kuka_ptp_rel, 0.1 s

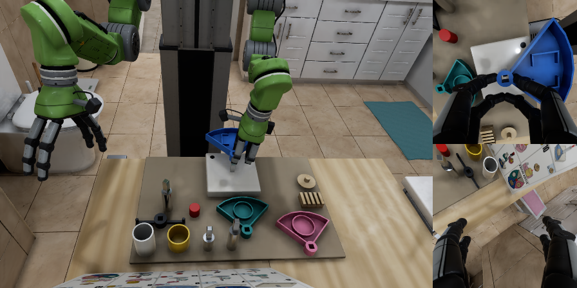R joints 8 -8 55 79 50 -135 70, 556 -266 1052, 34 -5 -94, 82 -47 32, 126, tips 18 -74 147, 18 74 147, -18 74 147, -18 -74 147. L joints -7 -9 29 95 75 -155 65, 428 120 925, -3 -14 -99, -98 20 0, 21, tips 18 18 146, 18 -19 146, -18 -5 141, -18 5 141. Torso joints 806. Base. Camera 985 -21 1497, -72 9 -68, 6 100 7

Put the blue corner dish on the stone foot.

L: PTP_REL {A1 0.12, A2 0.07, A3 -0.29, A4 -0.08, A5 -0.24, A6 0.47, A7 0.02}
L: GRIP(6.2)
